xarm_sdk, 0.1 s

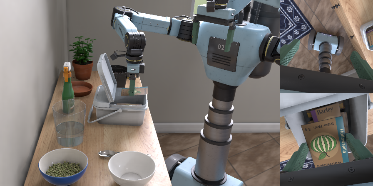R 427 -234 142, 0 0 -100, -78 -62 0, 82. L 421 86 406, 0 0 -100, 0 -100 0, 110. Camera 1394 537 678, -73 -55 -41, -62 78 6
right.set_servo_cartesian([427.4, -234.5, 141.5, 179.8, -0.1, -51.6])
right.set_gripper_position(634)
left.set_servo_cartesian([421.5, 85.7, 405.8, 180.0, 0.0, 0.1])
left.set_gripper_position(850)

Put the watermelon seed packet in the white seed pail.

right.set_servo_cartesian([422.2, -243.2, 138.5, 179.6, 0.4, -49.6])
right.set_gripper_position(597)
left.set_servo_cartesian([421.7, 86.0, 405.8, 180.0, 0.0, 0.1])
